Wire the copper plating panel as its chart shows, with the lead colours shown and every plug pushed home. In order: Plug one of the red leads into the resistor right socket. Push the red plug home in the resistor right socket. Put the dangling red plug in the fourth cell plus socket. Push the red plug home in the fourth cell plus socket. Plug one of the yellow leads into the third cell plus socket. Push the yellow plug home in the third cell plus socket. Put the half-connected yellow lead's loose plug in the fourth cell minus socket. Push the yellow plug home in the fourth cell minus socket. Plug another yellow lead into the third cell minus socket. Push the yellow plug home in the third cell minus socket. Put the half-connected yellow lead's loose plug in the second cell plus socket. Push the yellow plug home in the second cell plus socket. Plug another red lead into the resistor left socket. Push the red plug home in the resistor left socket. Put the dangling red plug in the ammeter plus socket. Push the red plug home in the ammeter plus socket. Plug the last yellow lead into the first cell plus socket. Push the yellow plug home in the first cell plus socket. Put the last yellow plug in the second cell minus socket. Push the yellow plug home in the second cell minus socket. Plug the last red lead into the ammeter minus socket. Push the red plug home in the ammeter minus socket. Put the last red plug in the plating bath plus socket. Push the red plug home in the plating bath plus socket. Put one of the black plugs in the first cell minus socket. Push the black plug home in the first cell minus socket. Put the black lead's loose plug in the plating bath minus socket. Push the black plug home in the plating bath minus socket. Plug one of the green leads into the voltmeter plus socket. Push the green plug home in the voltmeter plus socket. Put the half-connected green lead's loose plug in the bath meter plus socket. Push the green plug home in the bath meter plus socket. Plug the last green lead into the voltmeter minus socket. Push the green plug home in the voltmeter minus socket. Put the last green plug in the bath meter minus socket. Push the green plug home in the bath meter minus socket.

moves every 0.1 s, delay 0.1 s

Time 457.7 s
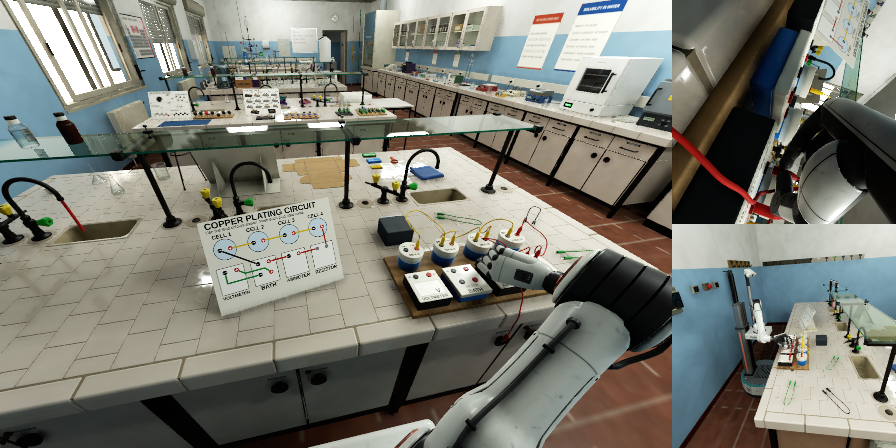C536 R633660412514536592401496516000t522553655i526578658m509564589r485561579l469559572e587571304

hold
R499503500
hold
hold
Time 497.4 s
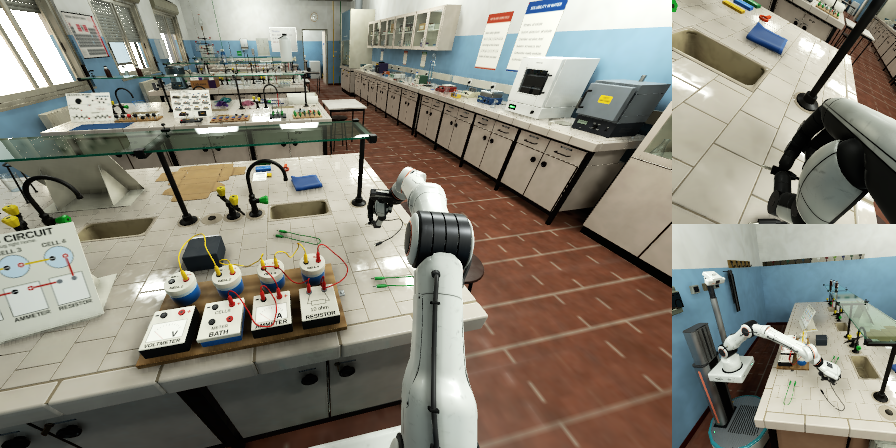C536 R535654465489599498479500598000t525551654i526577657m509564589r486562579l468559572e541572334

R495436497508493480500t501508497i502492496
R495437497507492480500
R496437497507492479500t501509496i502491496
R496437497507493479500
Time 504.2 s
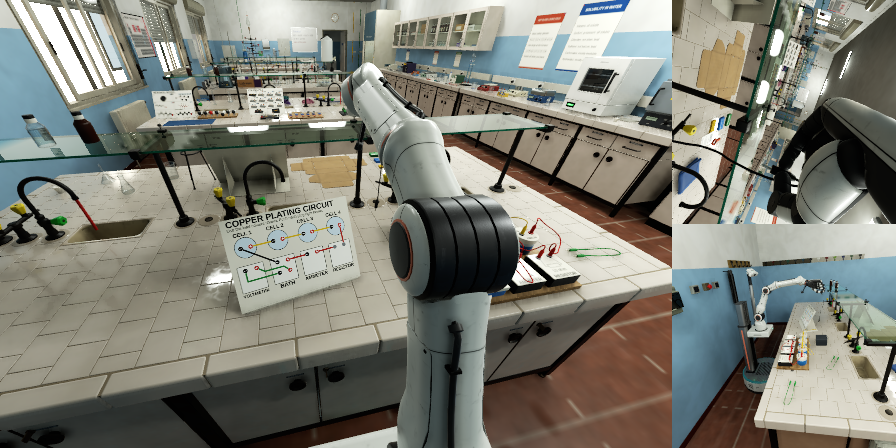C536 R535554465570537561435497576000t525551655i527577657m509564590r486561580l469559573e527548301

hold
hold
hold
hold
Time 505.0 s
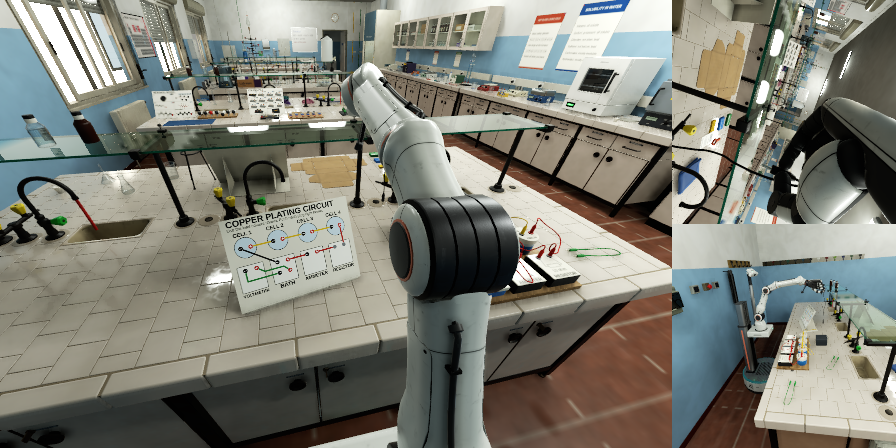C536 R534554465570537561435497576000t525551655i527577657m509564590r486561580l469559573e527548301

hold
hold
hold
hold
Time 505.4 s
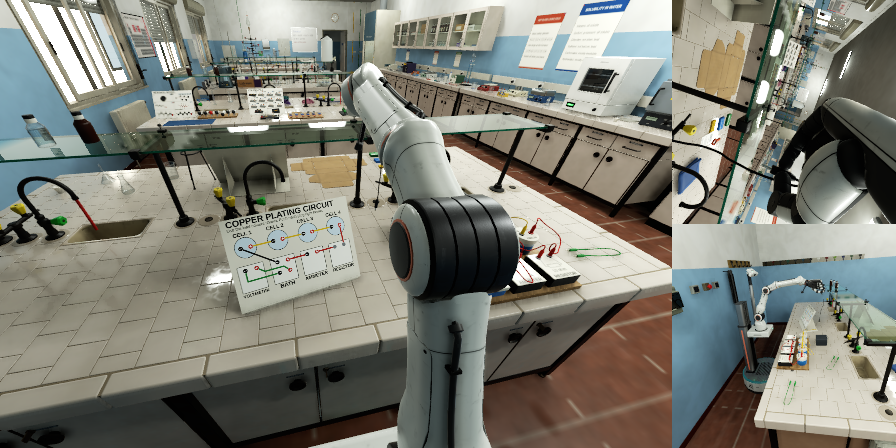C536 R534554465570537561435497576000t525551655i527577657m509564590r486561580l469559573e527548301

hold
hold
hold
hold
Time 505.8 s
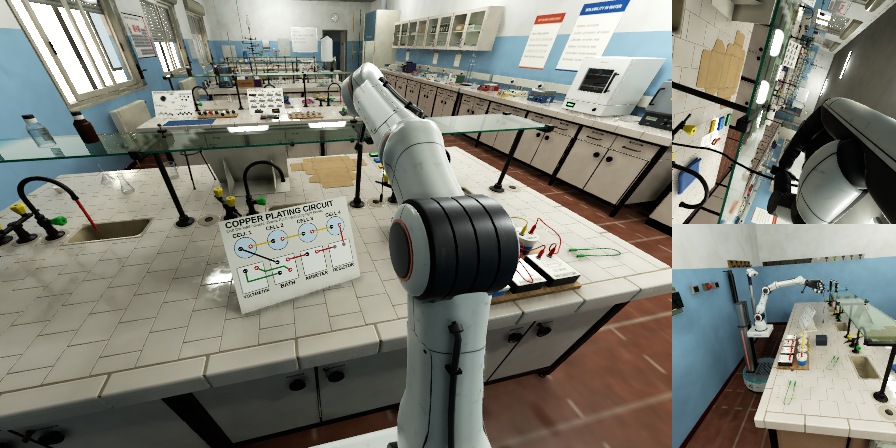C536 R534554465570537561435497576000t525551655i527577657m509564590r486561580l469559573e527548301

R498501487499504504500
R495503475499509509500
R493503462499513514500t501505498
R492505453498517517500t501506498i501494497
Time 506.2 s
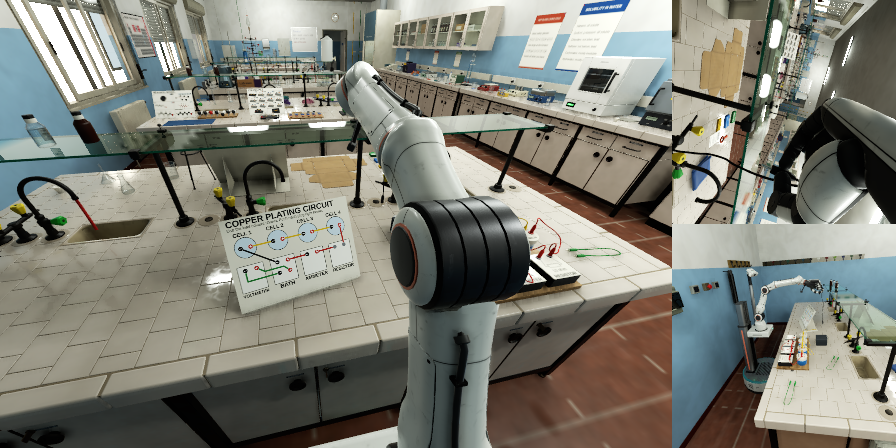C536 R533557456571546553445490583000t525551655i527577657m509564590r486561580l469559573e527545295

R492506446498520519500i501494496m500500499r499501499
R492506442497522521500t501507497i501493496
R492506441497523522500t501508496i502492495
R492507440497523522500t501509496i502491495r500500499
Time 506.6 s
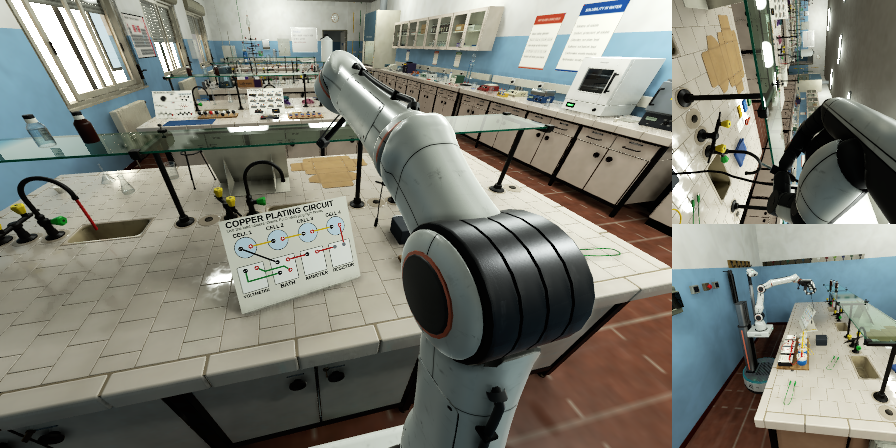C536 R529561430566569530477480595000t525551655i527576657m509564589r485561580l469559573e527542282

R493508439496523522500
R494508438495524522500
R494509439495524522500
R493511439495524522500
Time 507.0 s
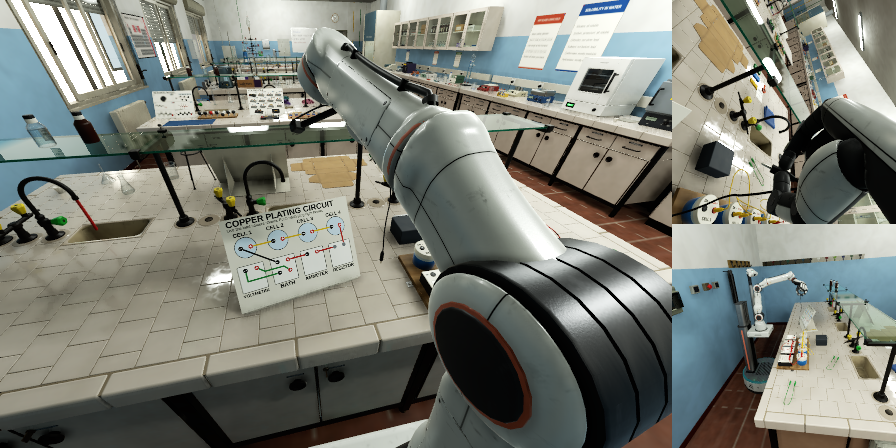C536 R525566403546589509517482597000t526551655i527576657m509564589r485561580l469559573e530541270

R494513439496524522500
R494520442496525522500
R497535458496526517500
R500549476495527513500
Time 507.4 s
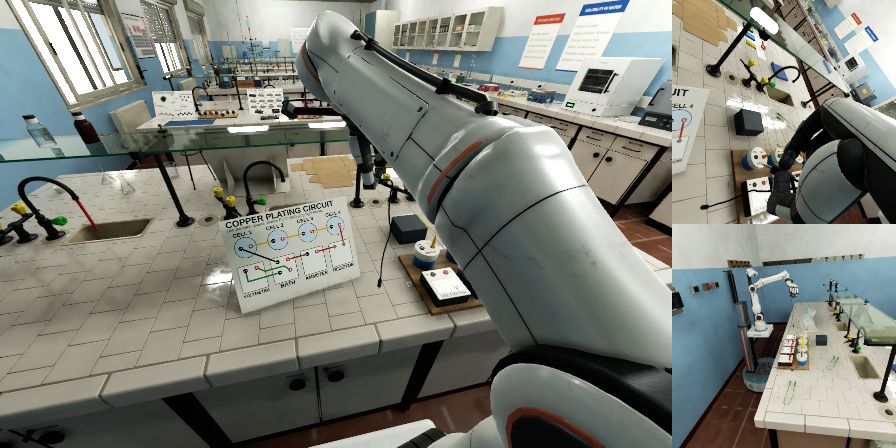C536 R521576379517598495554495584000t526551655i527576657m509564589r485561580l469559572e535541259

R506549492493530514500
R511540501491533517500
R514528506490534520500
R514518507490534521500
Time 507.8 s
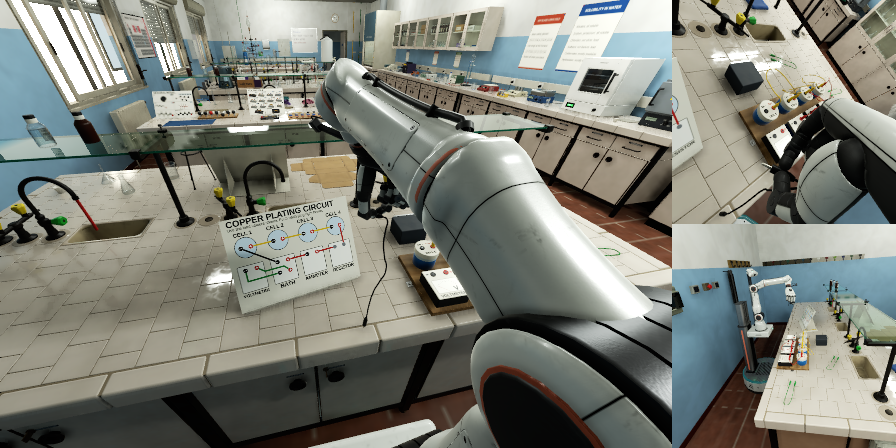C536 R524594377481597483587525543000t526551655i527576657m509564589r485561580l469559573e532541267

R514513507491535521500
R513513506491535519500
R513513505490535519500
R512513504489535519500
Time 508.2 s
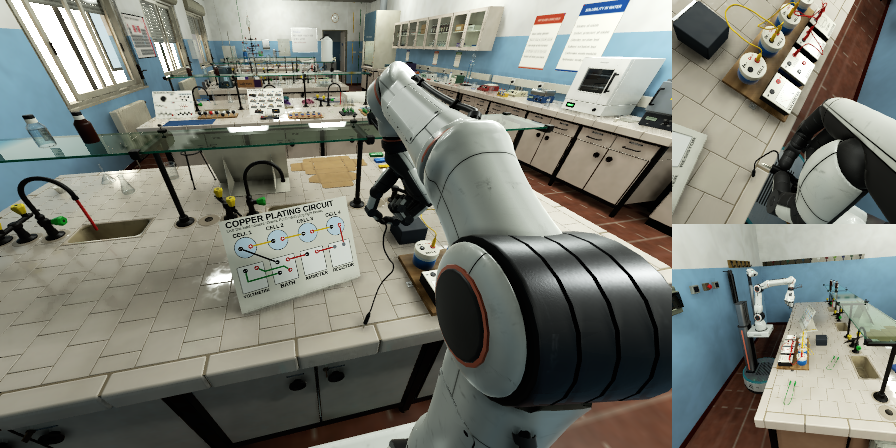C536 R527599380449585489586551496000t526551655i527576657m509564589r485561580l469559573e532542281

R512513503489536518500
R511512502489535517500
R510512502488534518500
R510513502487534518500
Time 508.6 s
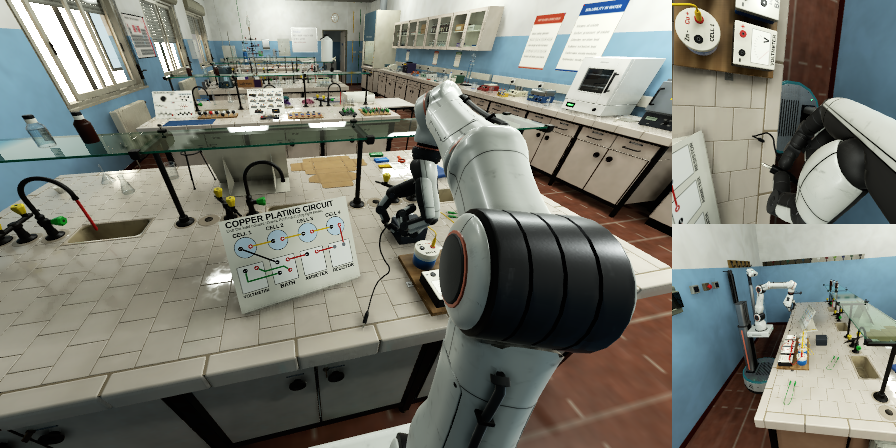C536 R531604383426565514547566441000t526551655i527576657m509564589r485561580l469559573e536543288

R509513501486534518500
R508512501486532518500
R507511501486531518500
R507512501486531518500
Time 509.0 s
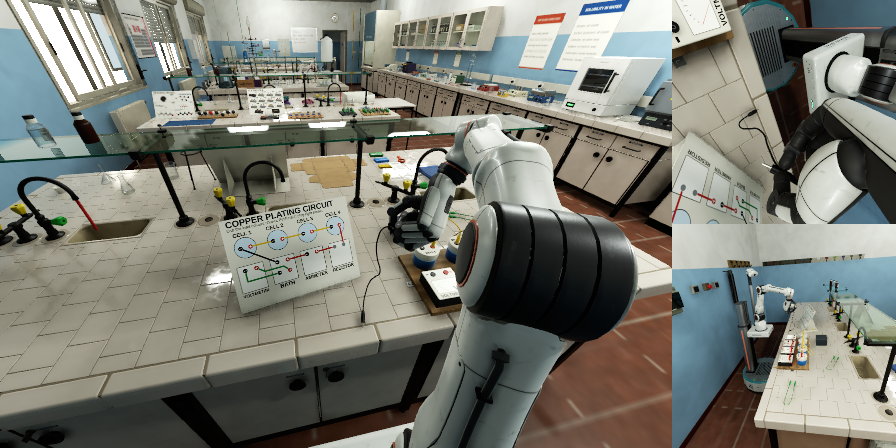C536 R533608385423552537500557418000t526551655i527576657m509564589r485561580l469559573e541544291

R506511500485531519500
R505511501485530521500
R505511502486529521500
R506511503486529521500
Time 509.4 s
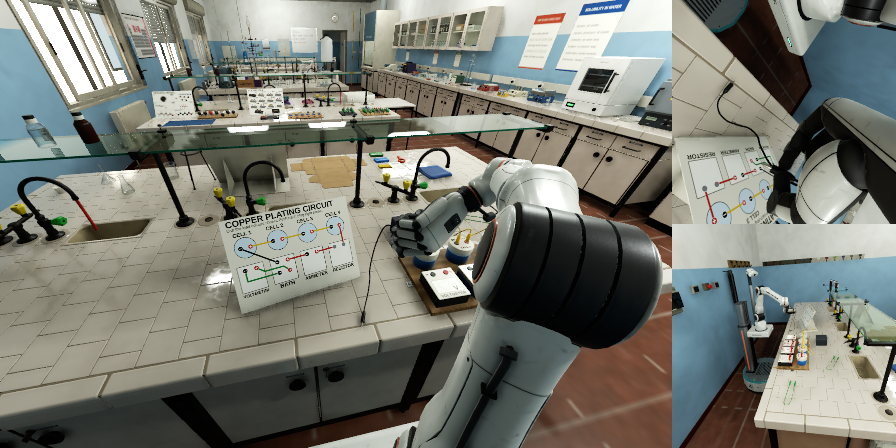C536 R536613388432542560447528420000t526551655i527576657m509564589r485561580l469559573e545545290

R510511506488529521500
R515512512490529519500
R525512523494530514500
R533512532497530507500
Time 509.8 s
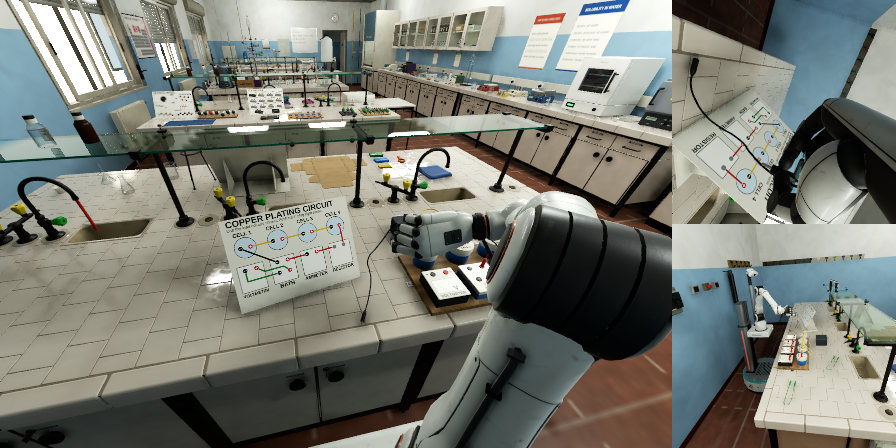C536 R547618398456537582411495455000t526551655i527576657m509564589r485561580l469559573e547545288

R538511538498530503500
R539511540498530501500
R539512540498530501500
R537514538499528500500
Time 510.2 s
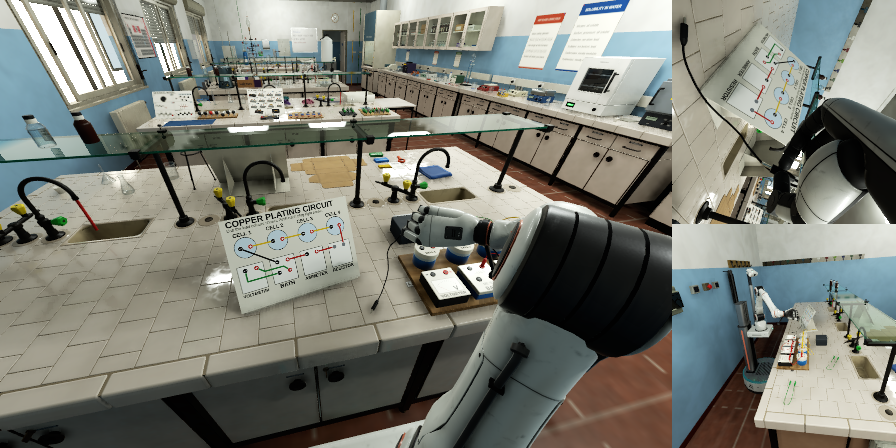C536 R563623415487540591401490491000t526551655i527576657m509564589r485561580l469559573e549546290

R530522530500523499500
R522529520500518499500
R513531511500511499500
R505528504500506499500
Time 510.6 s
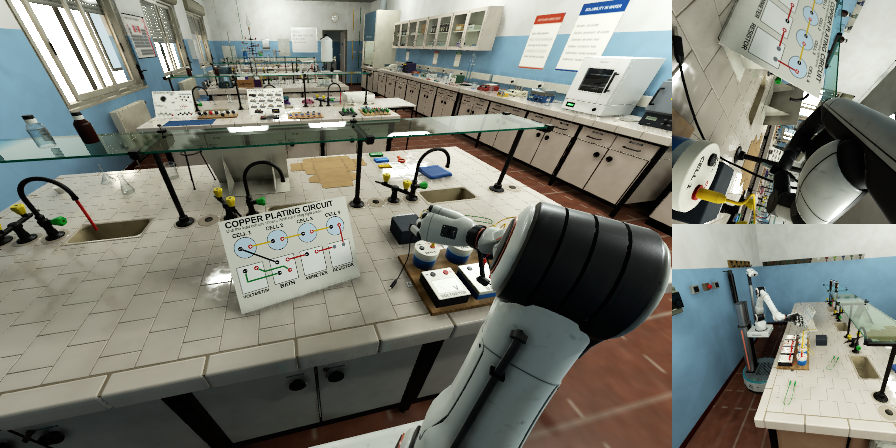C536 R575635425510542590402489517000t526551655i527576657m509564589r485561580l469559573e552548295

R500516501501503498500
R498506499
hold
Rt500507497i501494497
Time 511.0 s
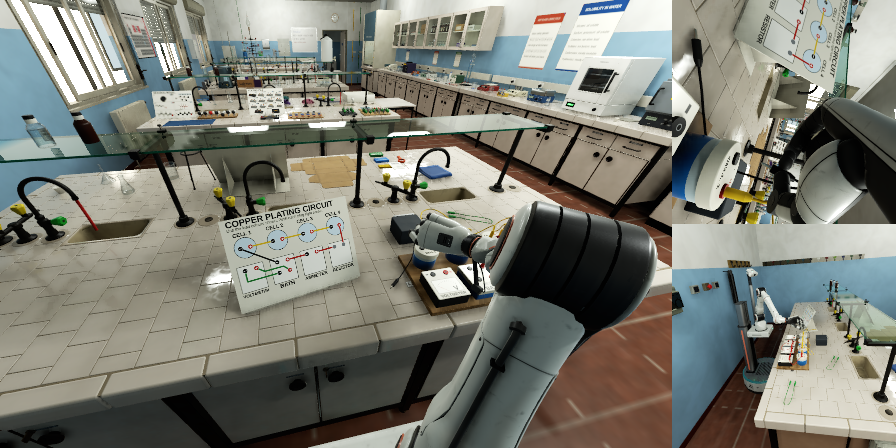C536 R576640425513542590402490519000t526551655i527576657m509564589r485561580l469559573e553548296

Rt499504498i500496498
hold
R499499500m500500501
Rr500499500
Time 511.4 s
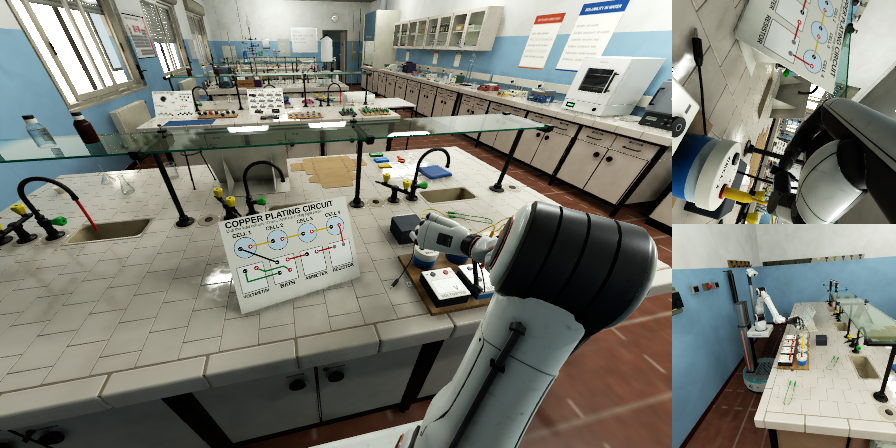C536 R576640425513542590402490519000t525551655i526576657m509564589r485561580l469559573e552548296

hold
hold
R500500499501500499500
R499503500502499498500
R499505500503499498500
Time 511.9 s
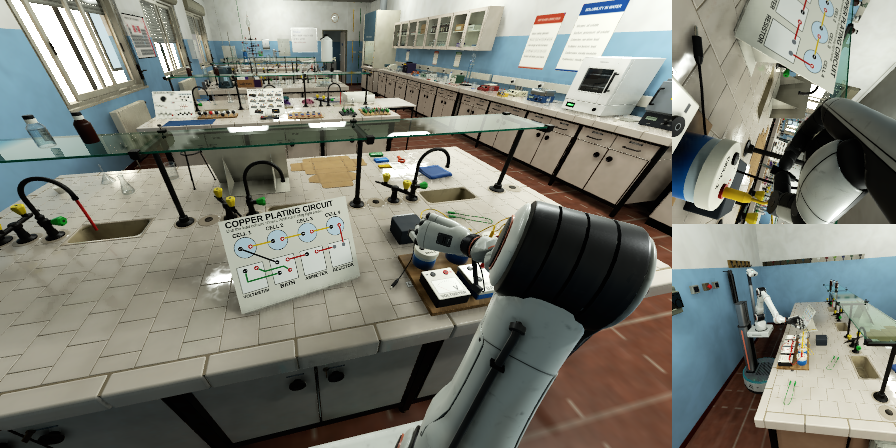C536 R576640426514541590402491519000t525551655i526576657m509564590r486560580l469559573e553549297

R499506499503499498500
R499506499503499497500
R499505499503499497500
R499505499503499497500
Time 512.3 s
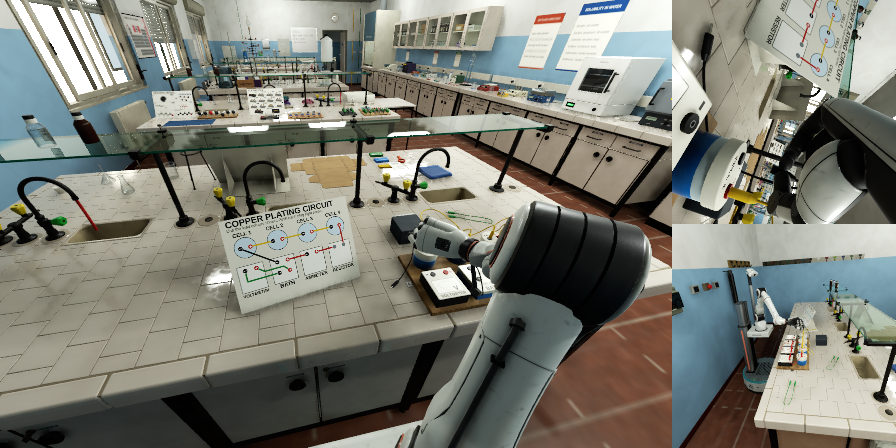C536 R575643426514536592402494517000t525551655i526576657m509564590r486560580l469559573e554550299

R499505499503499497500
R499505500503500498500
R499505500502500499500
R499505499
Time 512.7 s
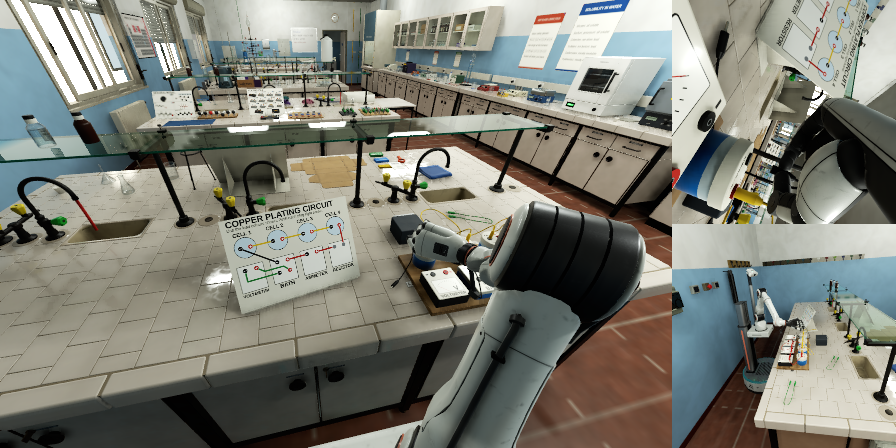C536 R575645426514532594401497516000t525551655i526576657m509564590r486560580l469559573e555551300

R500505499
R500505499
R500504499500500499500
R499504499
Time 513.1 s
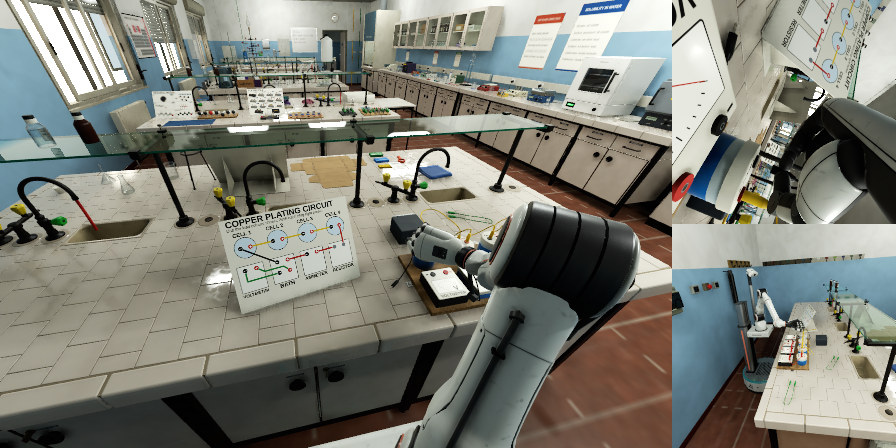C536 R575648426514531594401498516000t525551655i526576657m509564590r486560580l469559573e556551301

R499504499
R500503499
R500502498
R499502497
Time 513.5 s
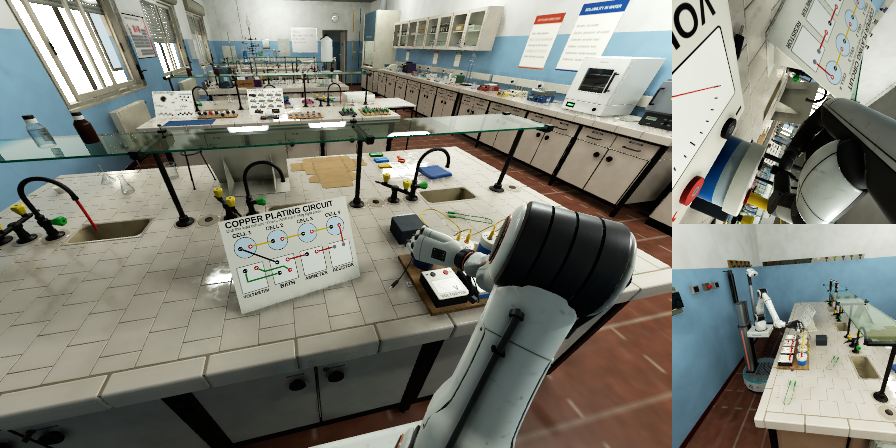C536 R575649426514531594401498516000t525551655i526577657m509564590r486560580l469559573e556552302

R499502497
R499502498
R500502499t501506498r500501500
R500502499t501506497i501494497
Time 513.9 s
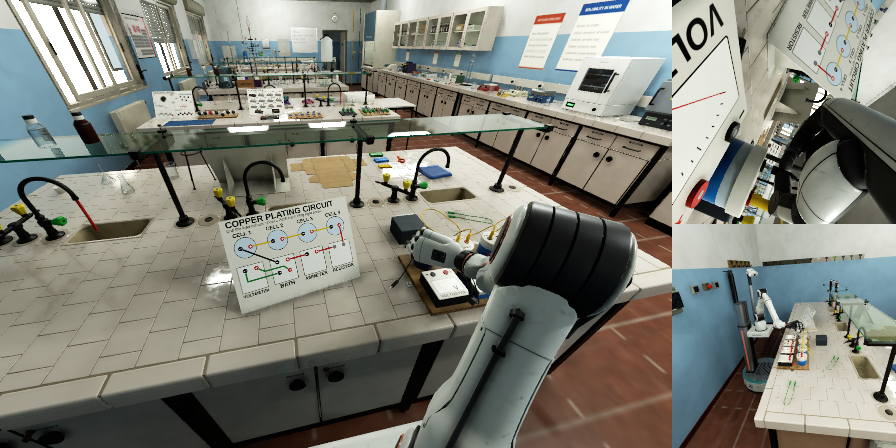C536 R575650425514531594401498516000t524551655i526577657m509564590r486561580l469559573e557552302

Rt502507497m500500499r500501499
Rt502508497i501492496
R499499500t503509496i502491495
hold
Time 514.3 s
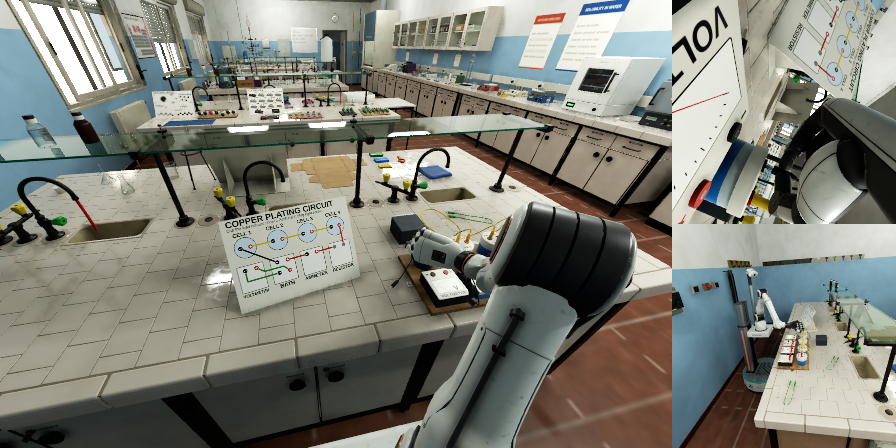C536 R575650425514531594401498516000t524551655i526577657m509564589r486561580l469559573e557552302

Rt502509496
hold
hold
hold
